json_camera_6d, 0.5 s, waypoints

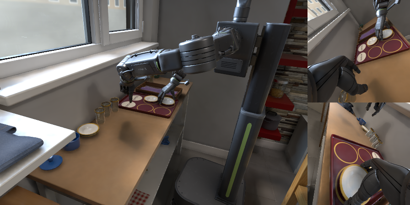R 85 -8 1169, -2 90 44, -90 18 -40, 81, tips 13 -11 102, 18 91 103, 3 90 103, -10 85 102, -23 82 89. L -110 -20 877, -5 90 43, 18 43 -88, 21, tips 13 -16 105, 13 -63 106, 5 -37 63, -8 -34 55, -18 -33 50. Base. Camera 514, 5 -90 -43
{"right": {"position": [0.085, -0.008, 1.169], "rotation": [0.440, 0.406, -0.801, -0.898, 0.177, -0.404], "gripper": 0.081, "thumb": [0.013, -0.011, 0.102], "index": [0.018, 0.091, 0.103], "middle": [0.003, 0.090, 0.103], "ring": [-0.010, 0.085, 0.102], "little": [-0.023, 0.082, 0.089]}, "left": {"position": [-0.110, -0.020, 0.877], "rotation": [0.983, -0.036, 0.180, 0.177, 0.434, -0.883], "gripper": 0.021, "thumb": [0.013, -0.016, 0.105], "index": [0.013, -0.063, 0.106], "middle": [0.005, -0.037, 0.063], "ring": [-0.008, -0.034, 0.055], "little": [-0.018, -0.033, 0.050]}, "base": [0.000, 0.000, 0.000]}

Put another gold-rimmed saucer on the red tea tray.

{"right": {"position": [0.084, 0.000, 1.173], "rotation": [0.440, 0.403, -0.803, -0.898, 0.185, -0.399], "gripper": 0.074, "thumb": [0.013, 0.000, 0.104], "index": [0.017, 0.077, 0.107], "middle": [0.003, 0.091, 0.104], "ring": [-0.010, 0.082, 0.103], "little": [-0.023, 0.083, 0.088]}, "left": {"position": [-0.110, -0.020, 0.877], "rotation": [0.985, -0.028, 0.167, 0.163, 0.433, -0.886], "gripper": 0.020, "thumb": [0.013, -0.016, 0.105], "index": [0.013, -0.063, 0.106], "middle": [0.005, -0.037, 0.062], "ring": [-0.008, -0.034, 0.055], "little": [-0.017, -0.033, 0.050]}, "base": [0.000, 0.000, -0.001]}
